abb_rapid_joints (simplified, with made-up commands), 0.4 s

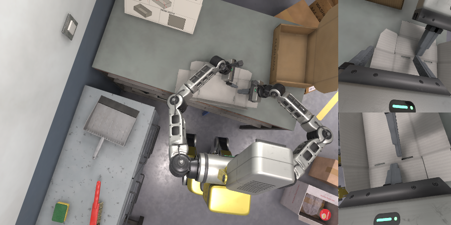R joints 67 48 -79 99 -79 55 -45, 455 -93 18, 5 63 -77, 100 -8 -1, 0. L joints 67 11 -68 58 -80 67 -60, 537 -62 35, -7 -70 -71, -100 7 2, 110. Torso joints 395. Base. Camera 197 297 1256, 7 0 -100, 11 -99 1
T_ROB_R: MoveAbsJ [66.6,48.1,-79.4,98.5,-79.1,55.2,-45.2], v10, fine, tool0;
T_ROB_R: g_MoveTo 0.0;
T_ROB_L: MoveAbsJ [67.2,11.2,-67.7,57.6,-79.6,67.0,-59.5], v10, fine, tool0;
T_ROB_L: g_MoveTo 110.0;
Set_torso [394.7];
Set_base [0.0,0.0,0.0];

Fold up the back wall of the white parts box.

T_ROB_R: MoveAbsJ [65.6,47.9,-80.7,98.7,-81.7,53.7,-44.0], v30, fine, tool0;
T_ROB_L: MoveAbsJ [67.3,6.6,-67.3,47.8,-77.9,69.0,-65.7], v100, fine, tool0;
T_ROB_L: g_MoveTo 108.9;
Set_torso [393.8];
Set_base [0.1,0.0,0.0];
